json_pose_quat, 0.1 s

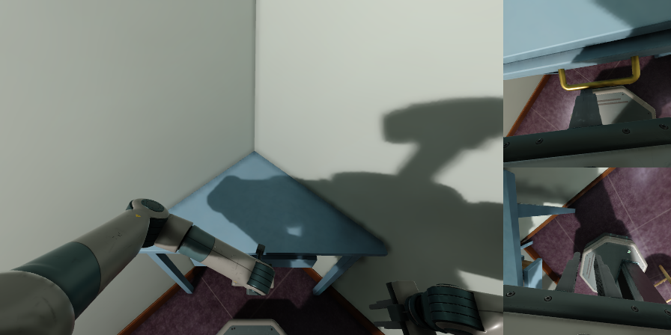R 219 -363 853, 8 9 -99, -100 -2 -8, 29. L 348 16 709, 21 16 -96, -2 -99 -16, 0. Base. Head 0 49. Camera 130 -3 1597, 66 0 -75, 0 -100 0
{"right": {"position": [0.219, -0.363, 0.853], "rotation": [0.062, -0.714, 0.698, 0.003], "gripper": 0.029}, "left": {"position": [0.348, 0.016, 0.709], "rotation": [0.080, -0.991, 0.018, -0.107], "gripper": 0.000}, "base": [0.000, 0.000, 0.000], "head": [0.000, 0.848]}

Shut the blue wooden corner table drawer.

{"right": {"position": [0.220, -0.363, 0.853]}, "left": {"position": [0.375, 0.016, 0.710], "rotation": [0.080, -0.989, 0.021, -0.123]}}
